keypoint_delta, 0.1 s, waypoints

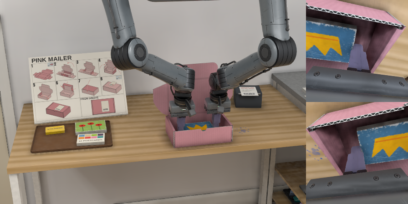R 236 797 1728, -3 98 20, -99 1 -17, 0. L 91 797 1702, -5 98 20, -98 -2 -17, 0. Base. Camera 1585, -1 37 93, 100 2 0

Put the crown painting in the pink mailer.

R497520499498500502498500502 L502522500500500500508500500 B500500500
